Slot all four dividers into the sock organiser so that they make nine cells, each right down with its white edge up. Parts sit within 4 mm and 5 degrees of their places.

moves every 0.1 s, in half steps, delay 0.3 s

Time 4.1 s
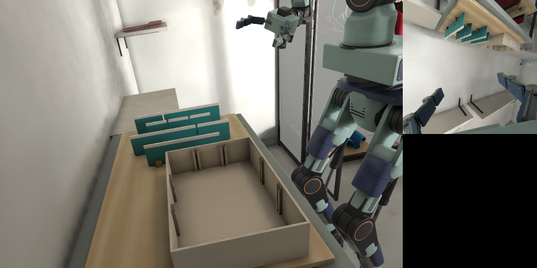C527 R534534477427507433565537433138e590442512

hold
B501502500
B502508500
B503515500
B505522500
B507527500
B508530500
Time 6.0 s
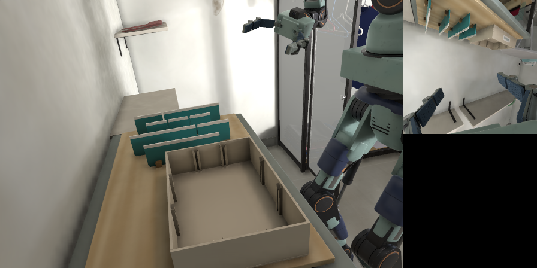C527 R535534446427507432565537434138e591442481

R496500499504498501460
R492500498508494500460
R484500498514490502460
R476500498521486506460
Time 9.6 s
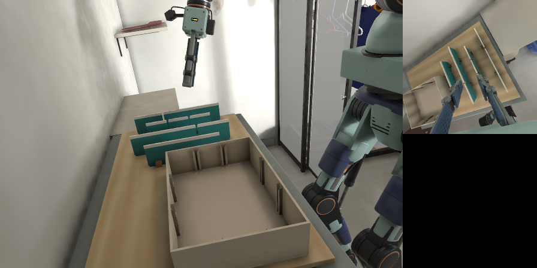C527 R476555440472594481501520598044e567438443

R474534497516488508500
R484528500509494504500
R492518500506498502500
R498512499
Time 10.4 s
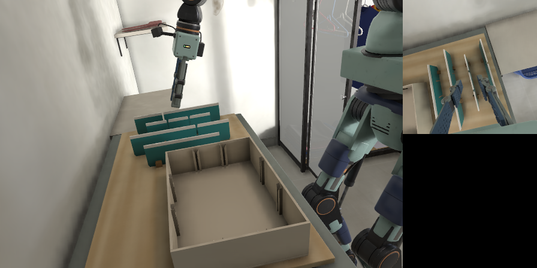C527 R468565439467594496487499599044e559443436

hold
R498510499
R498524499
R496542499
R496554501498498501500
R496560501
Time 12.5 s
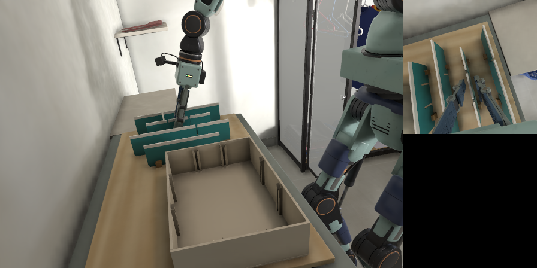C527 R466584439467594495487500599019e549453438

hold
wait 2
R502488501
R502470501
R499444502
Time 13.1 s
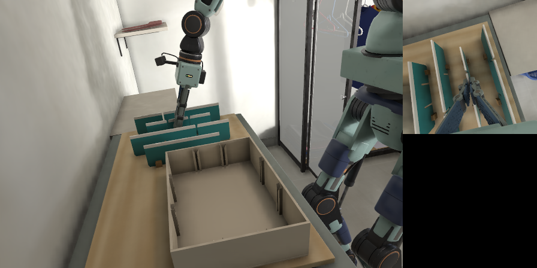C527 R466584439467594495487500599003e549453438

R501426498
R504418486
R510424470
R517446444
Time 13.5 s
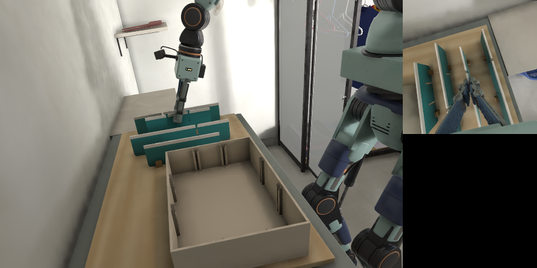C527 R466575439467594495487500599003e554447437

R525470422
R529488404
R532496395
R532500393
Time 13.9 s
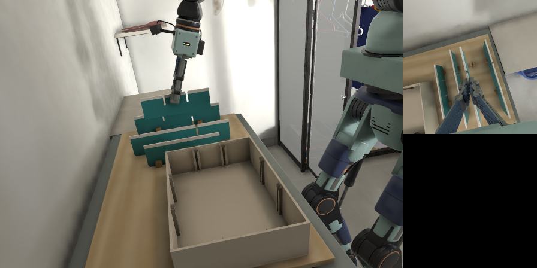C527 R469561430467594495487500599003e562441430

R532502393
R533500391
R532500393
R532500393
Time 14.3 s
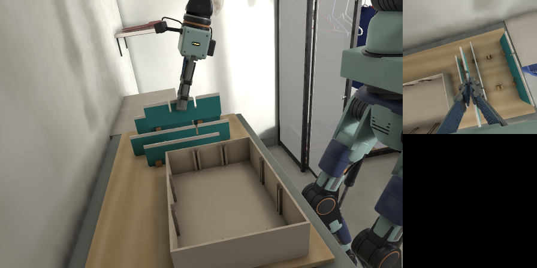C527 R476560407467594495487500599003e567439418

R533500391
R533500391
R532500393
R532500393
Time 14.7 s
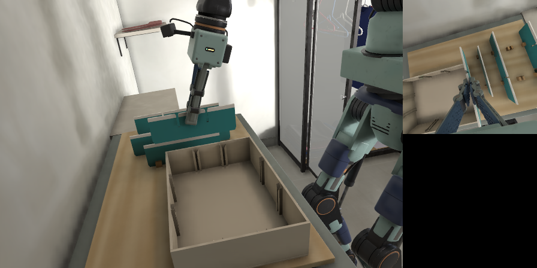C527 R483560384467594495487500599003e572439405

R532500395
R529504404
R526508418
R518512439
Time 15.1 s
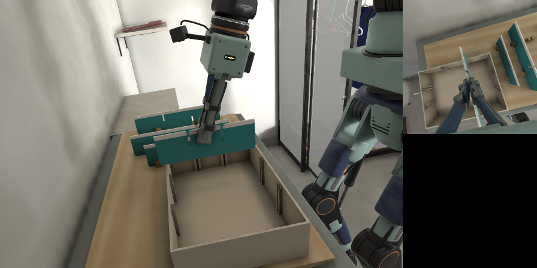C527 R490560360467594496487500599003e576442393

R510514461
R506514483
R502510494
R500506500
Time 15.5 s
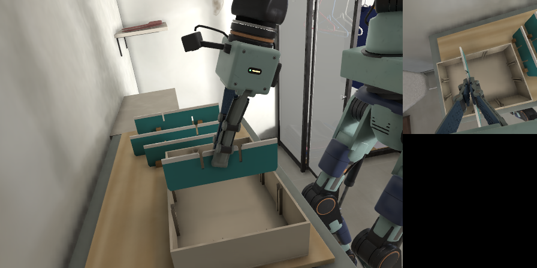C527 R494562344467594496487500599003e578446385

hold
hold
hold
R498504499
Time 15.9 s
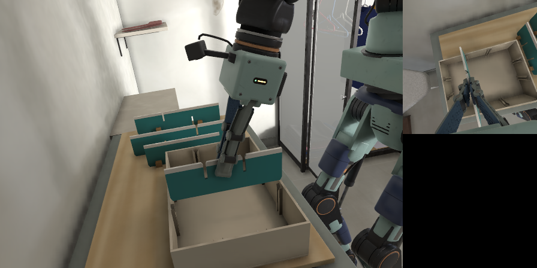C527 R495564343467594495487500599003e577446385

R497510497
R497518497
R498524499
R500532500
R502538501
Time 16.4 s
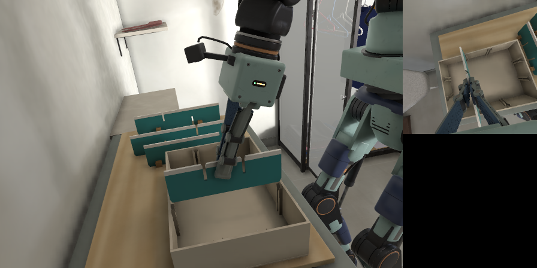C527 R494566342467594495487500599003e576448384

R500544500
R500548500
R500544500
R500538500
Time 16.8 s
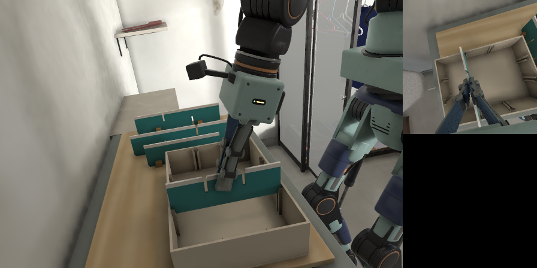C527 R494573342467594495487500599003e574451381

R500526500
R500514500
R502508501
hold
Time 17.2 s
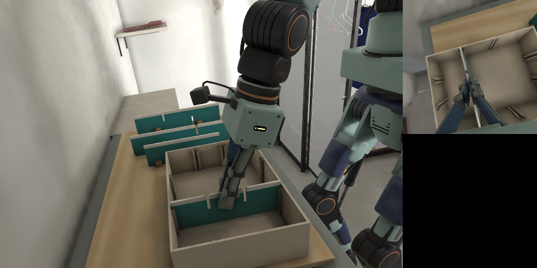C527 R494583342467594495487500599003e571456378

hold
R502506501502500501538
R502504501
R502502501
R500492500500500500500
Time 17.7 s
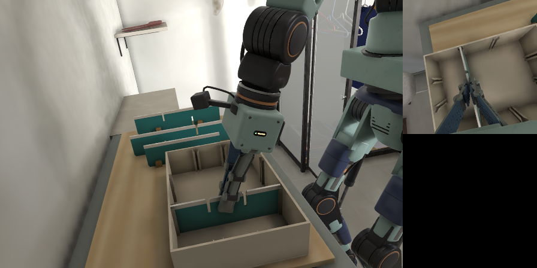C527 R494583342467594495487500599003e571456378

R500482500
R498470501
R497450505
R496436514
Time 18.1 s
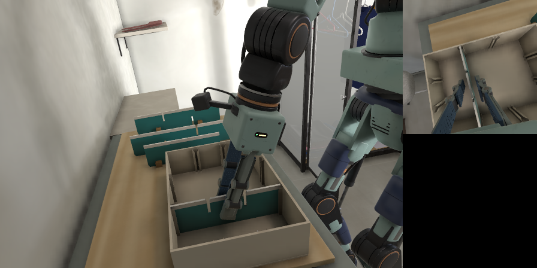C527 R494582342467594496487500599043e572455378

R489438532
R482452555
R473472582
R468490597
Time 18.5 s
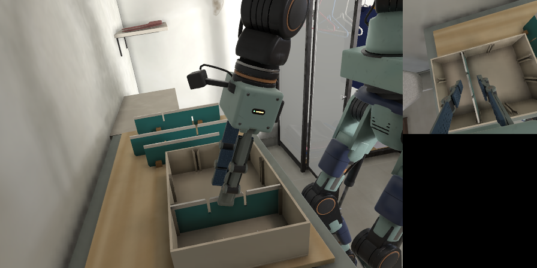C527 R494571344467594496487500599044e575448384

R466498605
R466500607
R464500608
R464500606
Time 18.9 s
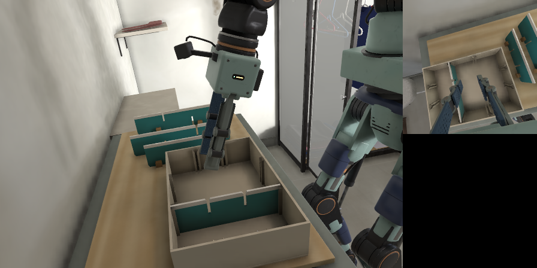C527 R488566363467594496487500599044e571443396

R466500607
R466500607
R464500606
R464500606
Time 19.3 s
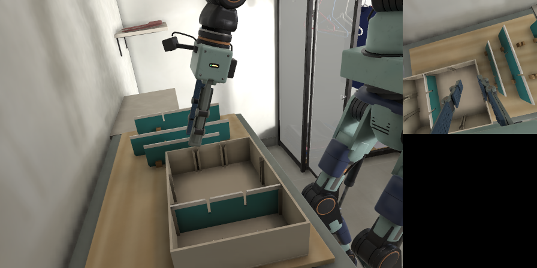C527 R480566386467594496487500599044e566441409

R468504597
R474508584
R481512559
R488516538500500500500
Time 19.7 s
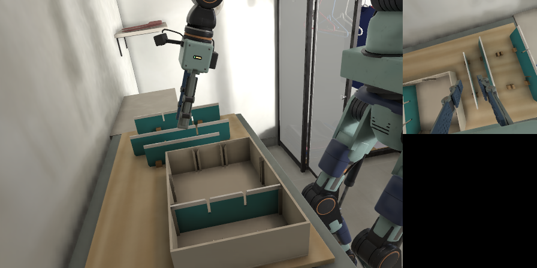C527 R473566410467594496487500599044e561442422

R494514517
R497510505
R500506500
hold
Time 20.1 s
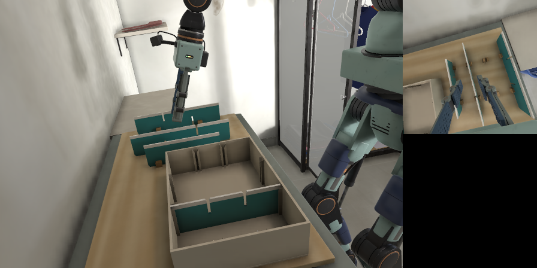C527 R469569422468594496486500599044e557445428

hold
hold
R501512498
R501528498
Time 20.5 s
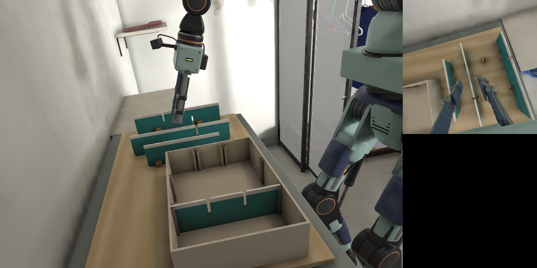C527 R469570422467594496487500599044e557445428

R501548498
R500558500498500499484
R500550500
R501534498
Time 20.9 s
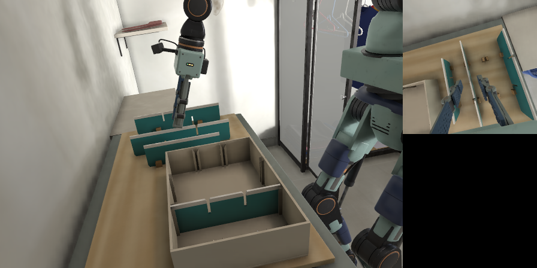C527 R469576421467594496487500599044e554448428

R501516498
hold
hold
R500500500500502500472
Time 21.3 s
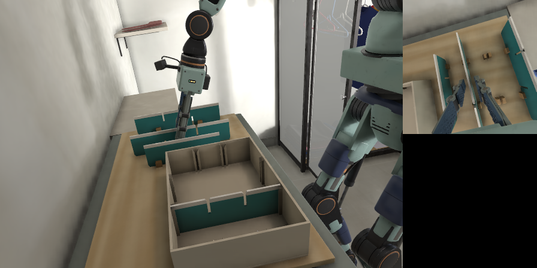C527 R469584421468595495486500599028e550452428

hold
R500502500
R500502500
hold
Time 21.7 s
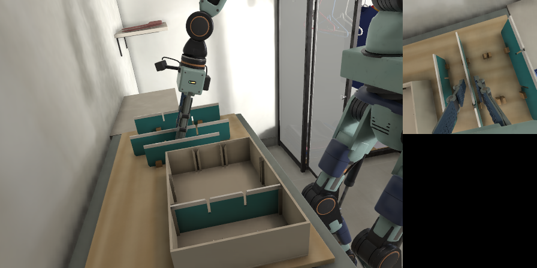C527 R469584421468595495487501599018e550452428

hold
hold
hold
R500490500
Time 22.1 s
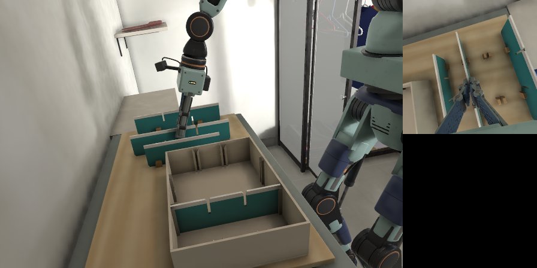C527 R469584421468594495487500599003e550452428

R500474500
R500448500
R501428498500498500500
R502418494500496500500
R505422487500490500500
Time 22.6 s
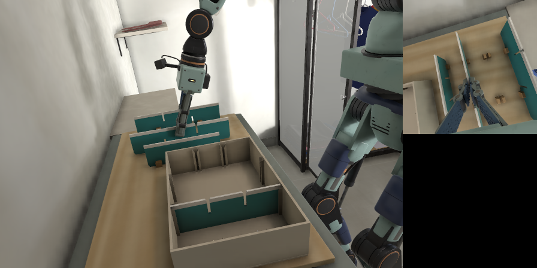C527 R469580421468595495487501599003e553449428

R513442474500482500500
R518464463500474500500
R522484454500468500500
R526494449501464498500
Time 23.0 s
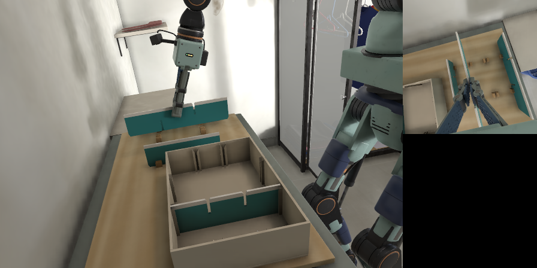C527 R470563419467594494482500598003e561441429

R525498444500464500500
R525500444498462499500
R527500445498462499500
R526500447500462500500
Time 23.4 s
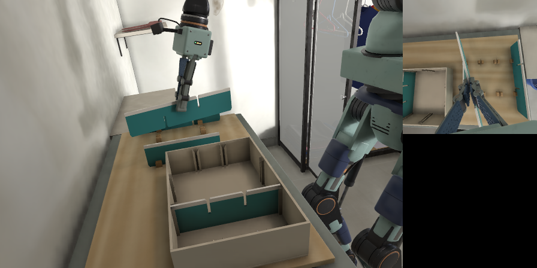C527 R475560409470595486458500591003e564439431

R527500445500462500500
R527500445498462499500
R527498445498462499500
R527498445500462500500
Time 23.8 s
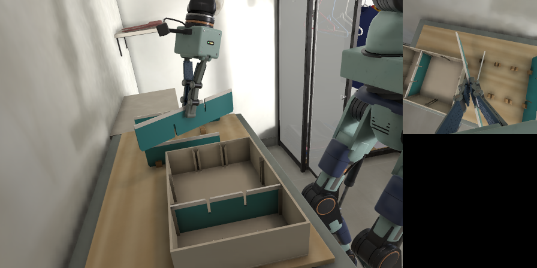C527 R480560397475594479434500575003e564440433

R527500445500462500500
R527500445500464500500
R527500445500464500500
R527498445500462500500
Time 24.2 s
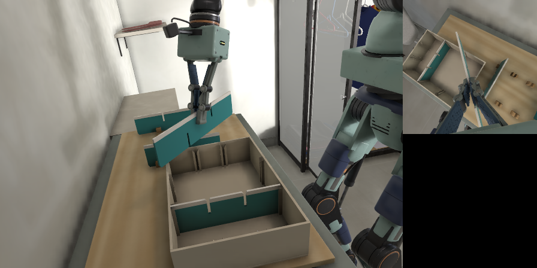C527 R486560385482594472415500553003e562441433

R526498447498462499500
R528500447498462499500
R527500445500462500500
R527500445500464500500
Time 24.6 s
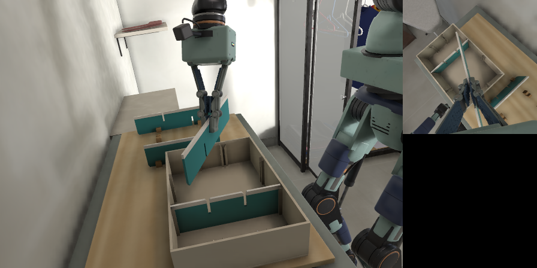C527 R492560373491595469404500528003e559443432

R523502452500468500500
R520506462500472500500
R513512472498480499500
R509516482498488499500
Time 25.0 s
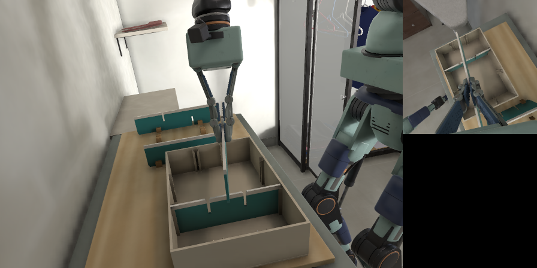C527 R498560361500595468400500500003e555446429

R504512491500494500500
R502508499
R500506500
hold
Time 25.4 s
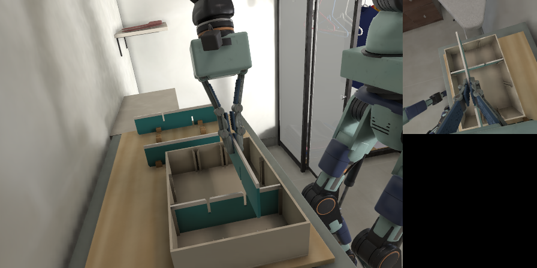C527 R500563356505594467401500487003e552449428

R500500500
hold
hold
hold
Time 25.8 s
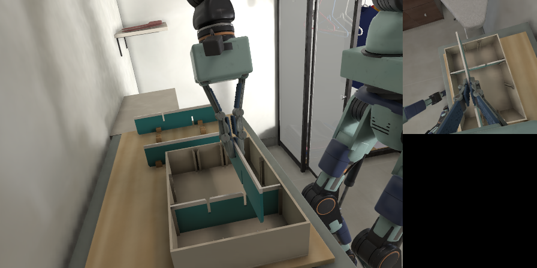C527 R501564355505595468401500486003e552450427

R500504500
R502510501500502500500
R502520501
R502526501
R502532501
R500536500499500502500
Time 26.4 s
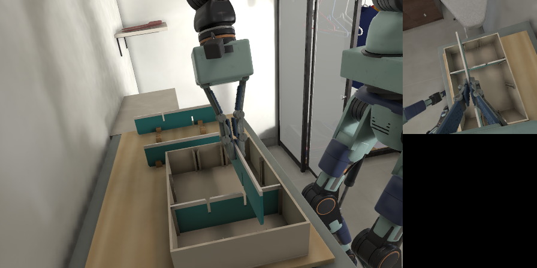C527 R501566355504595468401500487003e551450427

R500544500
R500548500
R500546500
R500538500
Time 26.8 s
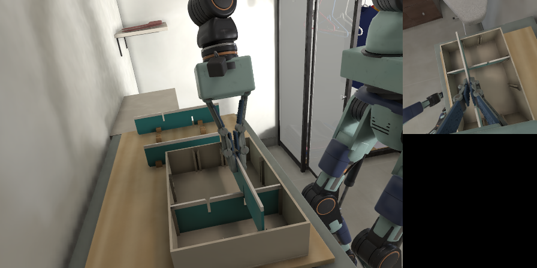C527 R501574355504595468401500487003e548454426

R500526500
R500514500
R500506500
hold
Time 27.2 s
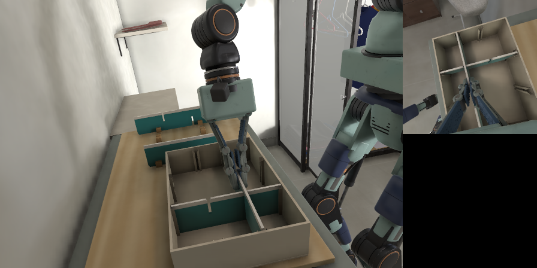C527 R501583355504595468401500487003e544458425

hold
R500502500500500500538
R500500500
R500496500
R500492500
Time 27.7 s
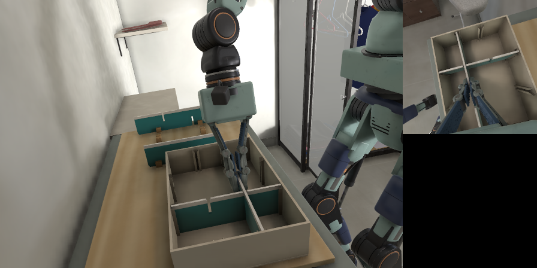C527 R501583355504595468401500487004e544459425

R500484500
R500472500
R499452504500502500500
R495436511500504500500
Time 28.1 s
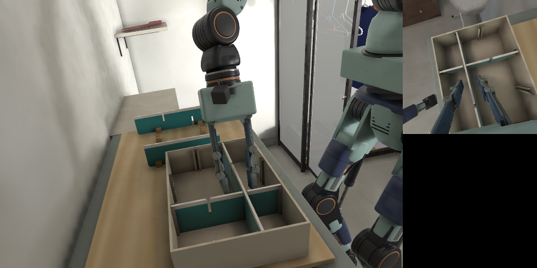C527 R501582355504595468401500487044e545458426

R491436527501512498500
R485450544501520498500
R477472564500528500500
R472490577500534500500
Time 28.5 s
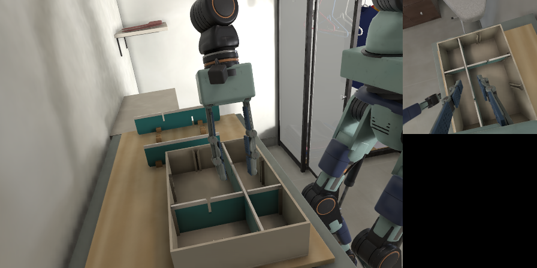C527 R500571357503595467401499490044e551451428

R468498585500536500500
R466500584500538500500
R467502587501538498500
R467500588500538500500
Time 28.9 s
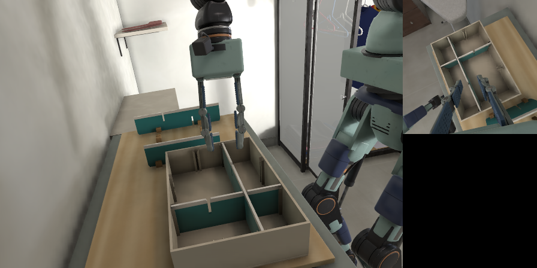C527 R495566372495594468401499512044e556445435

R469500587500538500500
R469500587500540500500
R468500585500540500500
R467500587500538500500
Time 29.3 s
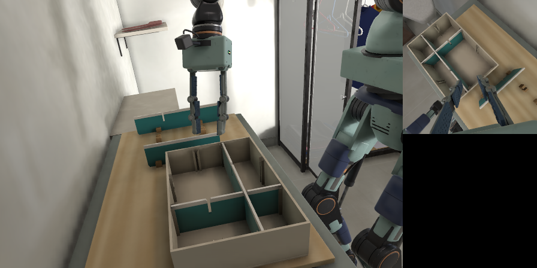C527 R488566391487594470408500540044e560443440

R469500587500538500500
R467500587500538500500
R467500587502538501500
R467502587502538501500
